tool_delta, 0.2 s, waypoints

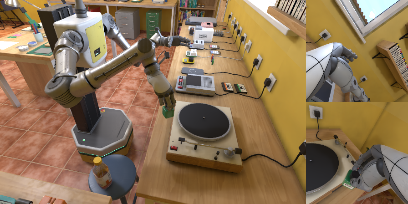R 67 465 565, 20 98 6, 37 -2 -93, 18, tips 16 32 134, 25 67 135, 7 67 135, -11 47 60. L 162 382 1051, 15 -9 -98, -98 10 -16, 104, tips 9 10 133, 25 -112 135, 7 -113 135, -11 -113 131. Camera 1463, 0 63 78, 100 -1 0

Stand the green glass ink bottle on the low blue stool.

R449486500496497519485t498516495i499495498m500490496r500500500 L500500500500500500500
